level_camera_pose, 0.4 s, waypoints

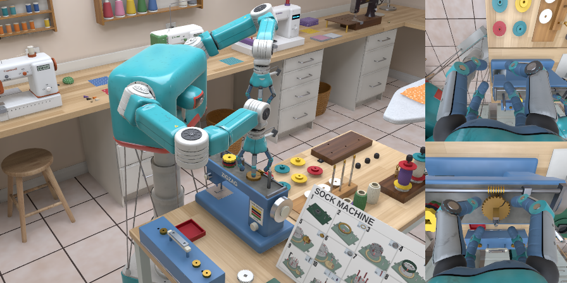R 140 806 1263, 1 100 0, -12 0 -99, 63, tips 0 -38 123, 38 0 124, 0 38 123, -38 0 123. L 182 695 1557, 1 100 0, 99 -1 -14, 41, tips 0 27 123, 28 0 124, 0 -27 123, -28 0 123. Base. Camera 1058, 0 49 87, 100 0 0
R535701566501600500488500401063t500500500i500500500m500500500r500500500 L546674639501600500599499486041t500500500i500500500m500500500r500500500 B500500500

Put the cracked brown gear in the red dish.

R535708566501600500487500401063 Lt500501500
